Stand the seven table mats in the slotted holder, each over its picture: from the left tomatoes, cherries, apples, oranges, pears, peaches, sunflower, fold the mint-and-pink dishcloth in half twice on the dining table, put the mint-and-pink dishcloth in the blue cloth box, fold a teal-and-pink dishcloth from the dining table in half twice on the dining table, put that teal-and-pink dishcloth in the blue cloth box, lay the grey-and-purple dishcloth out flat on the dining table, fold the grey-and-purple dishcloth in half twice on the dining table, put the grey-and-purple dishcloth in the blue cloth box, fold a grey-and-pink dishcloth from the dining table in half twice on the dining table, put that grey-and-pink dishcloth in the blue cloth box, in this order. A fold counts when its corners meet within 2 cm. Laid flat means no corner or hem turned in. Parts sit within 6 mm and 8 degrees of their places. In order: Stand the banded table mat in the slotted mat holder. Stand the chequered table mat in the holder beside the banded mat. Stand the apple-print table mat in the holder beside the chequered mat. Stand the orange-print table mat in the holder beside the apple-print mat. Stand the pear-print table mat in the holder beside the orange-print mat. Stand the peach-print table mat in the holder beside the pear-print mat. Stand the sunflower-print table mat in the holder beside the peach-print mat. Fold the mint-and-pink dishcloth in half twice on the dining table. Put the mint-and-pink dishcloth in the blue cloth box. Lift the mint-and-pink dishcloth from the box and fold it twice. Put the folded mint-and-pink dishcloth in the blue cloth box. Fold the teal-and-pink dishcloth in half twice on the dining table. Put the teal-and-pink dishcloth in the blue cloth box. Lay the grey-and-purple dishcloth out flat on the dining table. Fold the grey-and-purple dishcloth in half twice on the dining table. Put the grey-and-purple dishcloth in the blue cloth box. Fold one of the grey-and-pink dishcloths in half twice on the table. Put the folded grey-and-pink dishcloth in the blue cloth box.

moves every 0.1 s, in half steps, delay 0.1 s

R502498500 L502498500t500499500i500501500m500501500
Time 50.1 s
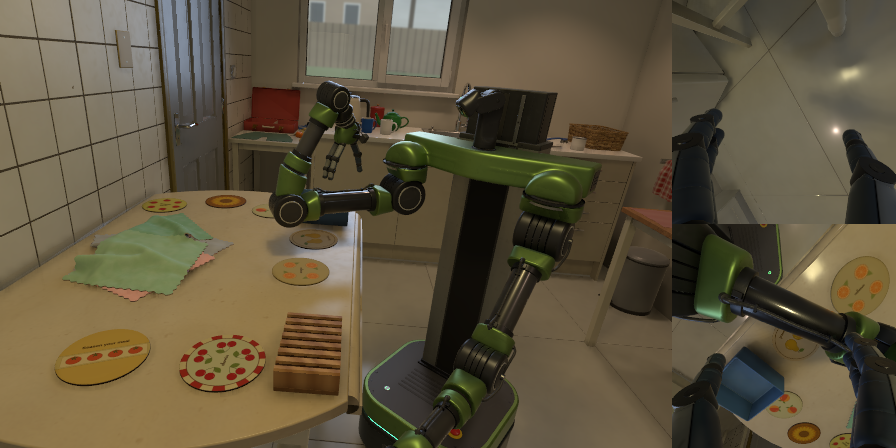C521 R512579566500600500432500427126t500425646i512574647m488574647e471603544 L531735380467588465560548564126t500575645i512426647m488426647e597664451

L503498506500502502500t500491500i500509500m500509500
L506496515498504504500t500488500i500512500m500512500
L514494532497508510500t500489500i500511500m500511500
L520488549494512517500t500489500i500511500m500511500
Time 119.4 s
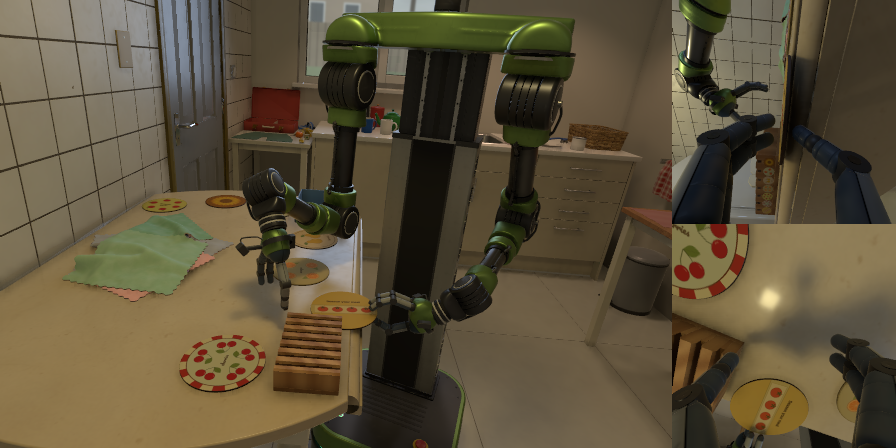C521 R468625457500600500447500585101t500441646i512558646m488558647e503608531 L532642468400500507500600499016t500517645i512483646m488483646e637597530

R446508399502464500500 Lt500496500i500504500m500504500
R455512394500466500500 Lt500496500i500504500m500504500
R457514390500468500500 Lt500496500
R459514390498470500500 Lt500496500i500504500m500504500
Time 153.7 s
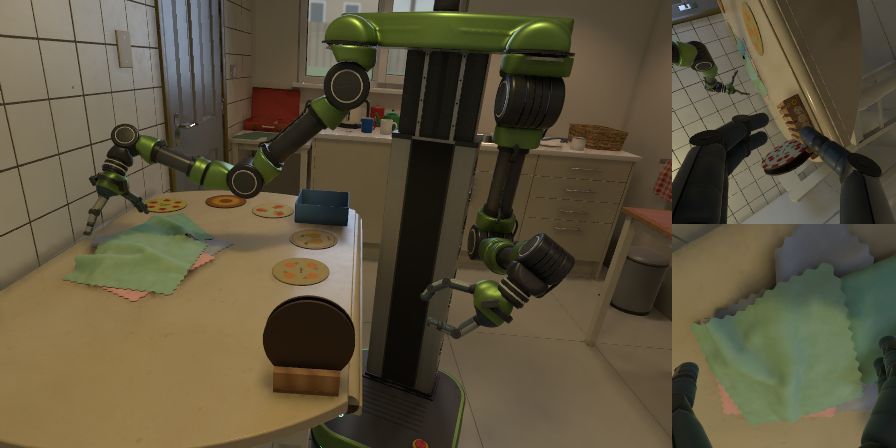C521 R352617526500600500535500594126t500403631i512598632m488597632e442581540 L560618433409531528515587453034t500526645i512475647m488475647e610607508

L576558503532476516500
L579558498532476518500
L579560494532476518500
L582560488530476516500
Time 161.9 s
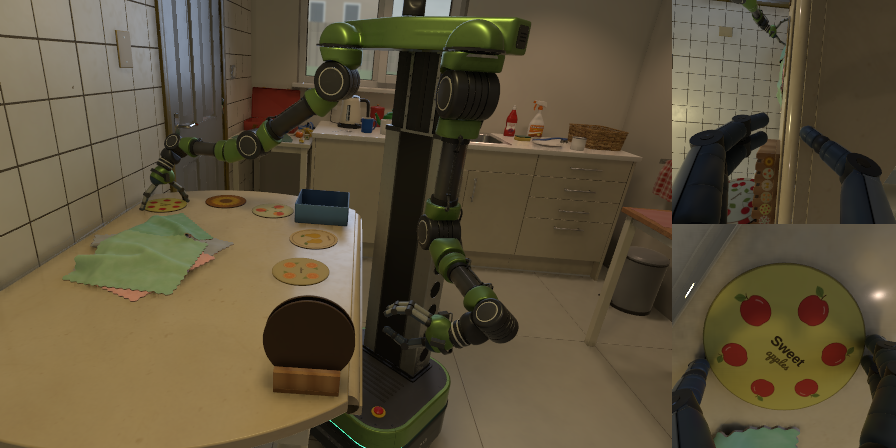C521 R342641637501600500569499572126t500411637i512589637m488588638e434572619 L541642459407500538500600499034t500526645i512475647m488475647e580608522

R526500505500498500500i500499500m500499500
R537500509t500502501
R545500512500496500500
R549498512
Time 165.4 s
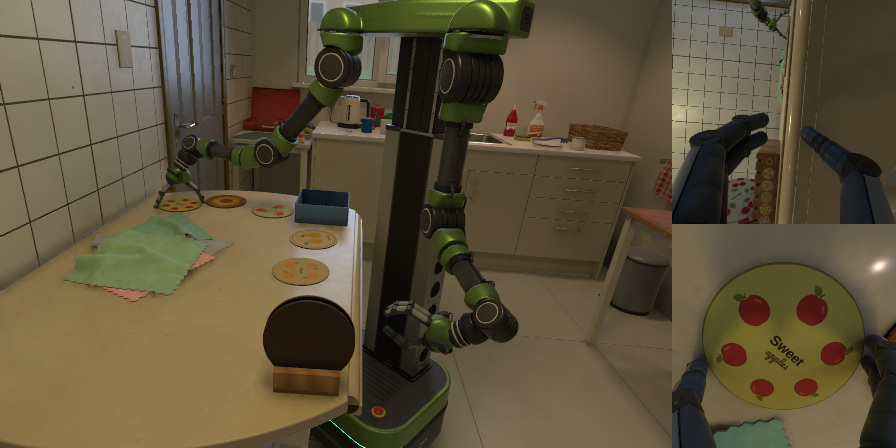C521 R355641641501600500588499547126t500410637i512588637m488588638e450579615 L541642459407500538500600499034t500526645i512475647m488475647e580598519

R502498500502544500500
R502500500500544500500
R506500501500542500500
R512498499500540500500
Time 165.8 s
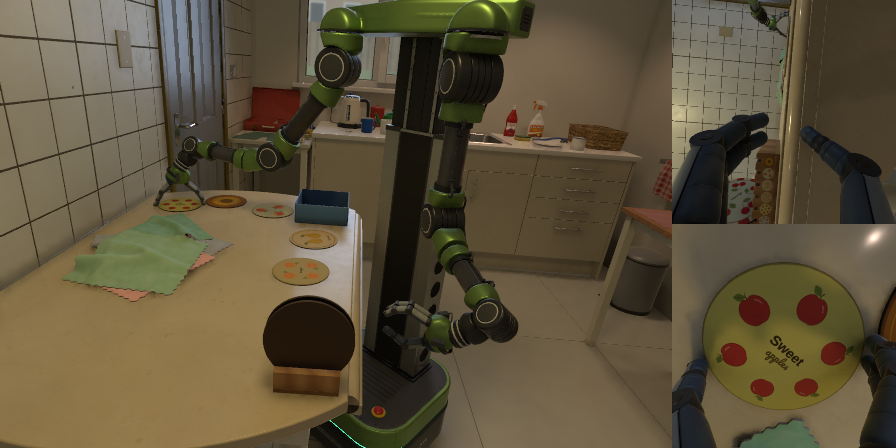C521 R355641641501600500598499522126t500410637i512588637m488588638e453582613 L541642459407500538500600499034t500526645i512475647m488475647e580598520

R524498499502532500500
R534500498500524500500
R542500499500516500500
R547500498500514500500
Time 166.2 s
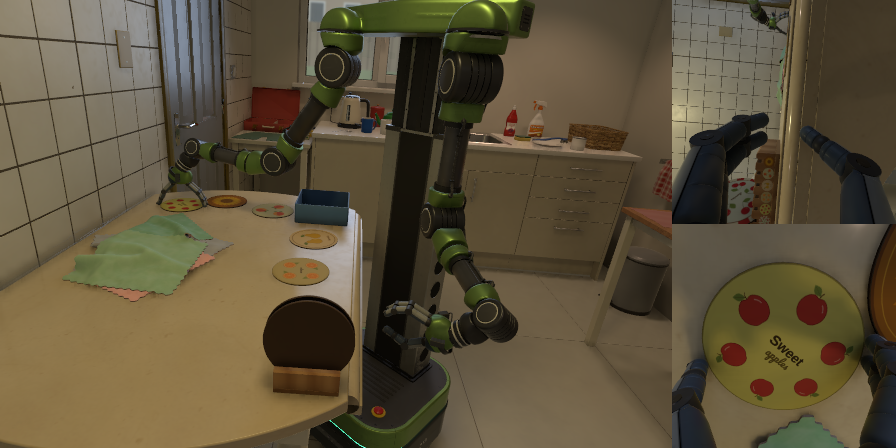C521 R359641641500600500600500504126t500410637i512588637m488588638e458585610 L541642459407500538500600499034t500526645i512475647m488475647e580598520

R547500496500512500500
R545498493500510500500
R545498491500508498500
R548498488
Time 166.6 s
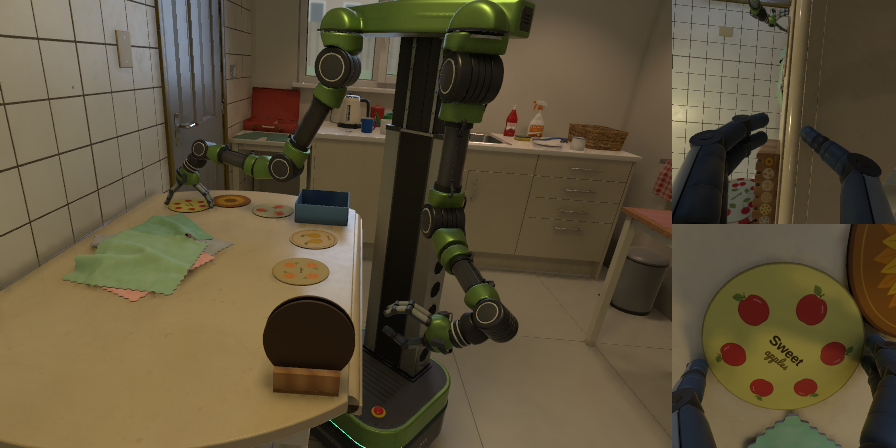C521 R367641640500600500600500497126t500410637i512588637m488588638e465589607 L541642459407500538500600499034t500526645i512475647m488475647e580598520

R549500482
R549498478
R548498474
R546500471500498500500
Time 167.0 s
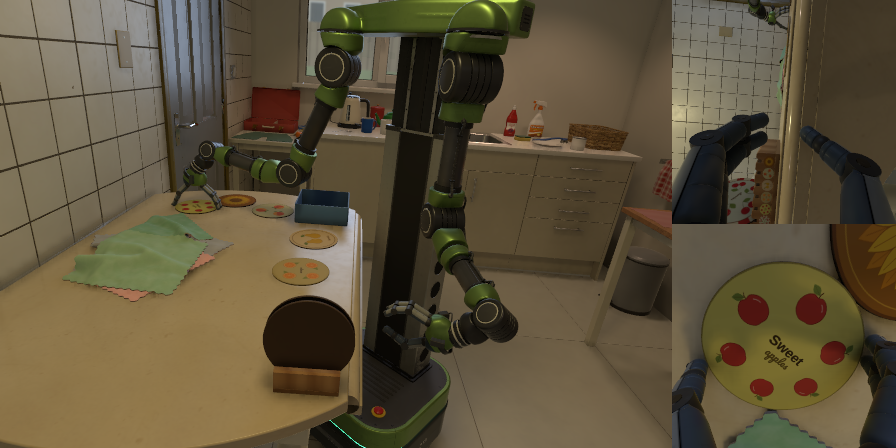C521 R375641636501600500600499495126t500410637i512588637m488587638e473593604 L541642459407500538500600499034t500526645i512475647m488475647e580598519

R544500469500496500500 L502500500
R544500467
R545498463500494500500
R547500459
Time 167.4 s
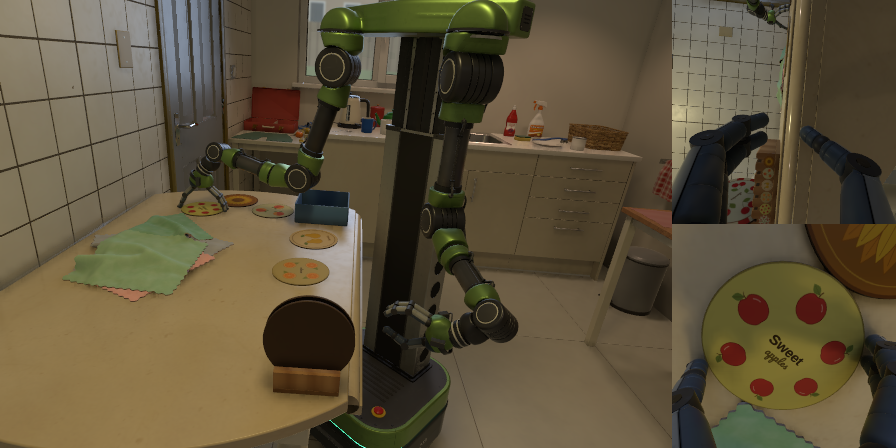C521 R382641631500600500600500497126t500410637i512588637m488588638e481596601 L541642459407500538500600499034t500526645i512475647m488475647e580598519

R546500455500494500500
R546500455498494500500
R544498455498492498500
R544498453498492498500
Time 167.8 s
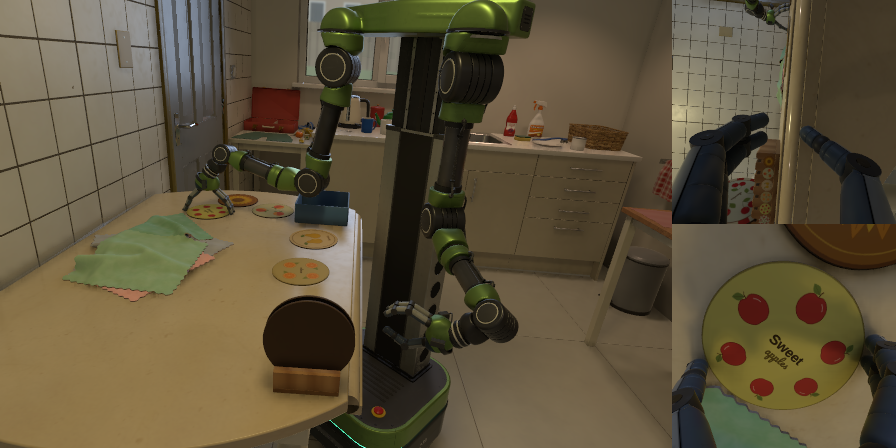C521 R389641624500600500600500501126t500410637i512588637m488588638e489597597 L541642459407500538500600499034t500526645i512475647m488475647e580598519

R544500453500492500500
R544500453500494500500
R542500457500494500500t500502501m500499501
R537500462
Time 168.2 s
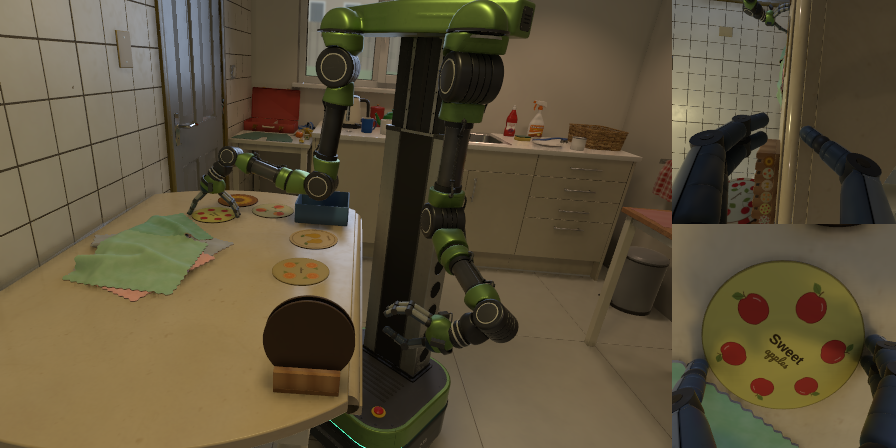C521 R397641615500600500600500505126t500411637i512588637m488587638e497598594 L541642459407500538500600499034t500526645i512475647m488475647e580598519

R527500473500496500500i500499501
R518500482
hold
hold
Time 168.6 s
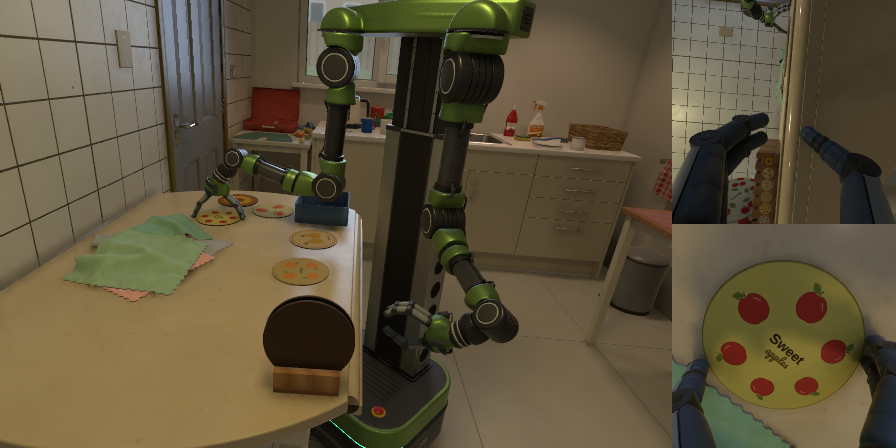C521 R401641611500600501600500507126t500411637i512588638m488587638e502598593 L541642459407500538500600499034t500526645i512475647m488475647e580598519

hold
R504500497498496500500
R509500493498490500500
R518500488500482500500
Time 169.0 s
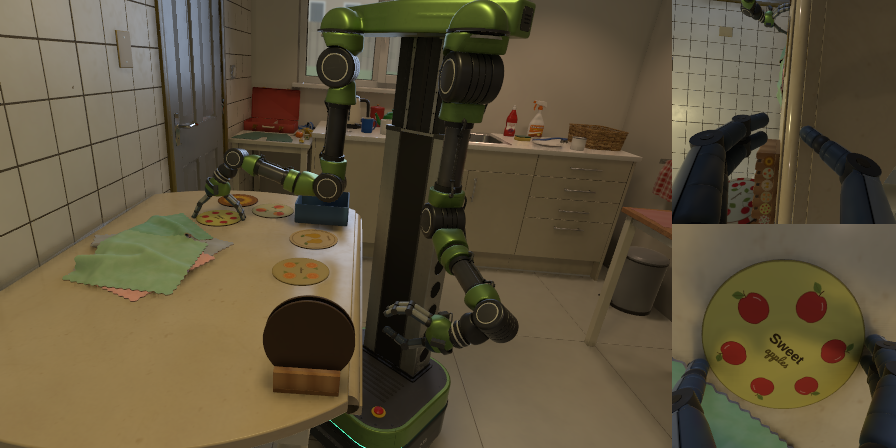C521 R401641610500600500600500509126t500411637i512588638m488587638e502598593 L541642459407500538500600499034t500526645i512475647m488475647e580598519

R526500481500474500500
R533500476500466500500
R538500470500460500500
R540500471500458500500
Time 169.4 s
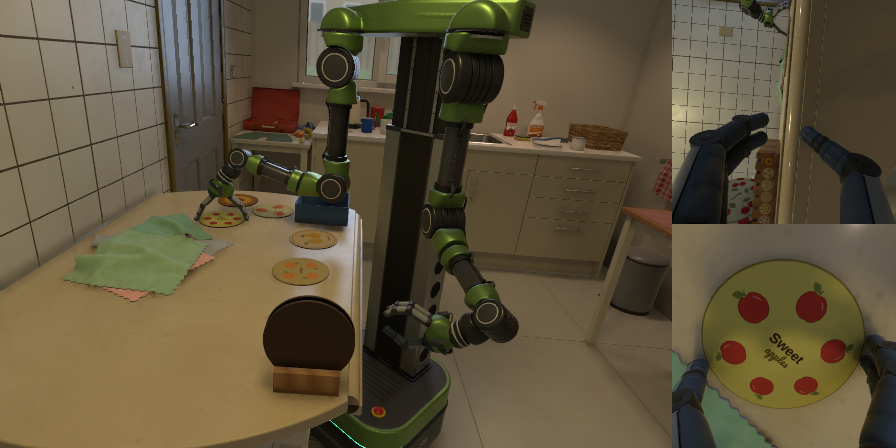C521 R406641606500600501596500527126t500411637i512588638m488587638e506598592 L541642459407500538500600499034t500526645i512475647m488475647e580598519

R542500469500456500500
R542500469498456500500
R542500469498456500500
R540500469498456500500
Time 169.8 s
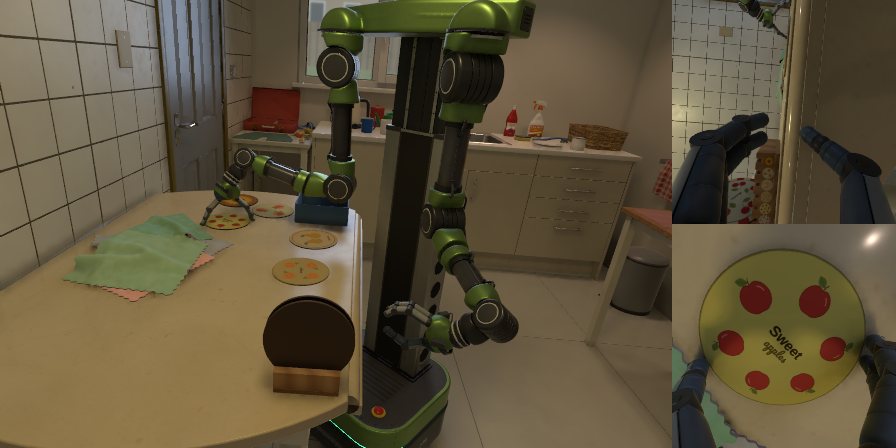C521 R413641601500600501586500551126t500411637i512588638m488587638e512598591 L541642459407500538500600499034t500526645i512475647m488475647e580598519

R542500469500456498500t500502501
R542500469500458498500t500500499m500501499
R544500467500458500500
R545500465500458500500t500498499i500501499
